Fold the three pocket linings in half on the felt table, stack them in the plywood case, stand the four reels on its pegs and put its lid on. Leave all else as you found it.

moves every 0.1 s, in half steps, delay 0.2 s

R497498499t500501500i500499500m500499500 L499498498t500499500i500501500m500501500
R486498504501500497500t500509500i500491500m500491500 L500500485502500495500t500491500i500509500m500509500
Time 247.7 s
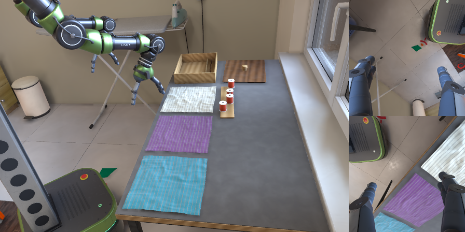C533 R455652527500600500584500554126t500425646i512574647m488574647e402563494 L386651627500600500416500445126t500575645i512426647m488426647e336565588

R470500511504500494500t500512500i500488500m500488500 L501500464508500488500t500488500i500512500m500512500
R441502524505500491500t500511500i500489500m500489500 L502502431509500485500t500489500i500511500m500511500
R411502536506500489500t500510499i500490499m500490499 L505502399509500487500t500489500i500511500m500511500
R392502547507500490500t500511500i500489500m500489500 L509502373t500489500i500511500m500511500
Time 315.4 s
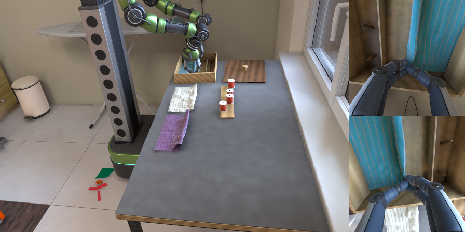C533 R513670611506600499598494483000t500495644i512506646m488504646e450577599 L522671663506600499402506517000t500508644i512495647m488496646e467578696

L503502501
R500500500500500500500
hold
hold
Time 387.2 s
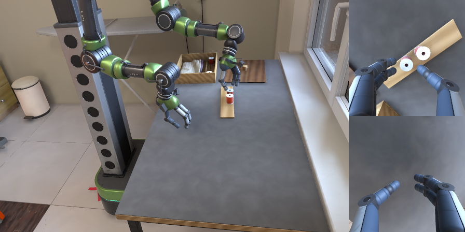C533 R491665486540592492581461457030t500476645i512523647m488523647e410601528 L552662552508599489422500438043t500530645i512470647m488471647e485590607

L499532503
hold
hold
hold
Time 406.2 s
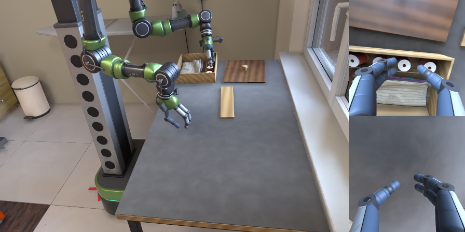C533 R491665486540591492581461457030t500476645i512523647m488523647e410601528 L540658622512599499483501401042t500530645i512471647m488471647e453602629

L642492386501506513500
L643492385500506511500
L628492394500506509500
L604492414499504507500
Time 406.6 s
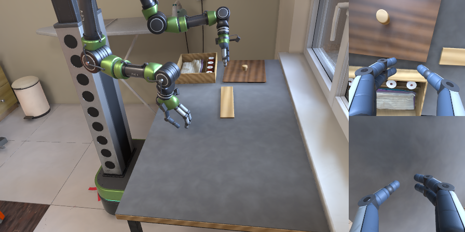C533 R491665486540592492581461457030t500476645i512523647m488523647e410601528 L561656606504600500480501402043t500530645i512471647m488471647e480595626

L570492440500502504500
L538494468
hold
hold
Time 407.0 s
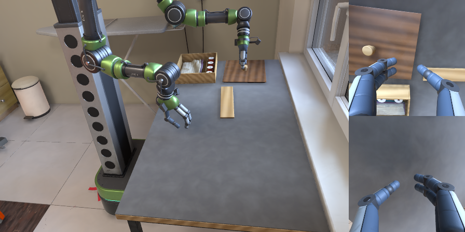C533 R491665486540592492581461457030t500476645i512523647m488523647e410601528 L578655593500600500478500403043t500530645i512471647m488471647e498585621

hold
hold
hold
B500504500
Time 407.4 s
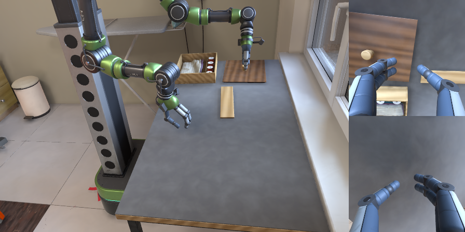C533 R491665486540591492581461457030t500476645i512523647m488523647e410601528 L579655593500600500478500403043t500530645i512471647m488471647e498585621

B500516500
B500532500
B499545499
B499552499
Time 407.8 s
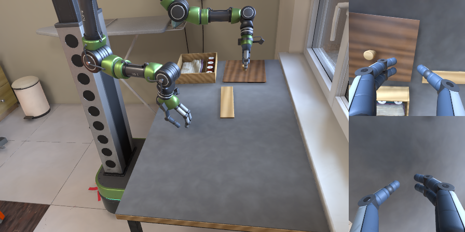C533 R492666491540591493581461456030t500476645i512523647m488523647e411601534 L580654597500600501478501403043t500530645i512471647m488471647e500585627

B499553500
B500546500
B500533499
B500516499
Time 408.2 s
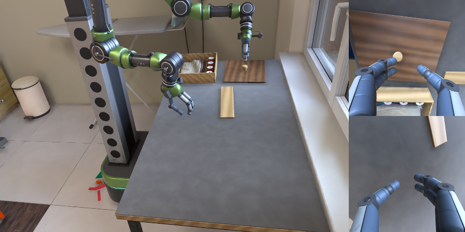C533 R496664514539591492581461457030t500476645i512523647m488523647e415601555 L585655621500600499478499403043t500530645i512471647m488471647e504585649

hold
hold
hold
hold
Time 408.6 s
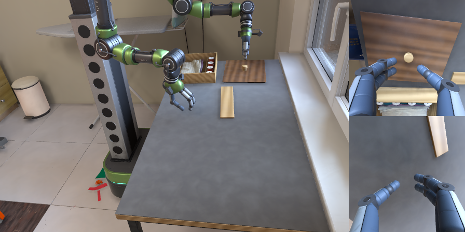C533 R497665517540592492581461456030t500476645i512523647m488523647e416601559 L585655623500600500477500403043t500530645i512471647m488471647e504585652

hold
hold
hold
hold
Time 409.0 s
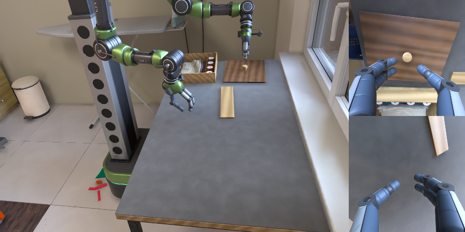C533 R497665517540591492581461457030t500476645i512523647m488523647e416601559 L585655624500600500477500403043t500530645i512471647m488471647e504585652

hold
hold
hold
hold
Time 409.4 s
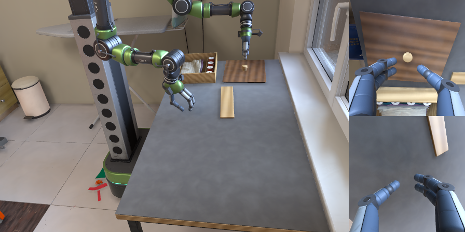C533 R497665517540592492581461456030t500476645i512523647m488523647e416601559 L585655623500600500477500403043t500530645i512471647m488471647e504585652

L497514499
L497532497
L495550494
L495560494
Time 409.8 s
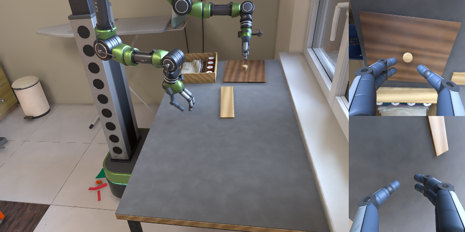C533 R497665517540591492581461456030t500476645i512523647m488523647e416601559 L585657623500600500477500403043t500530645i512471647m488471647e505584652

L495564494
L495564498
L497558499
L497550499
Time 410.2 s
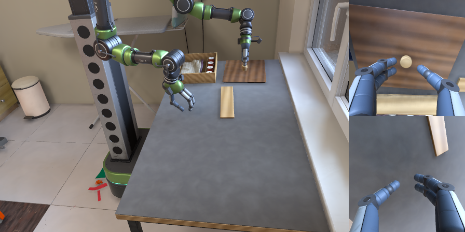C533 R497665517540592492581461456030t500476645i512523647m488523647e416601559 L585667622500600500477500403043t500530645i512471647m488471647e508582651

L498532501
L496516502
hold
hold
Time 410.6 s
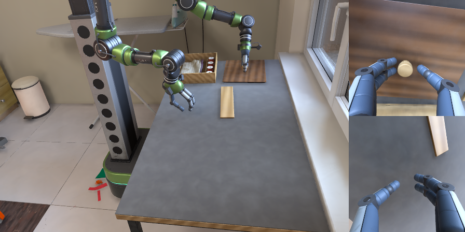C533 R497665517540592492581461456030t500476645i512523647m488523647e416601559 L585673622500600500477500403043t500530645i512471647m488471647e512579651

hold
hold
Lt500492500i500509500m500509500
Lt500488500i500512500m500512500
Lt500488500i500512500m500512500
